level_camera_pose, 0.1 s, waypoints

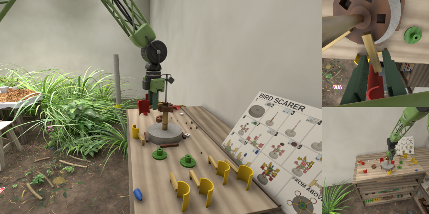R -28 240 690, 0 100 0, 51 0 -86, 26. Base. Camera 413, 1 32 95, 100 -3 0
R493560423500600500551500414026 B500500500

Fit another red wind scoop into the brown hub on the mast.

R493557423500600500551500414026
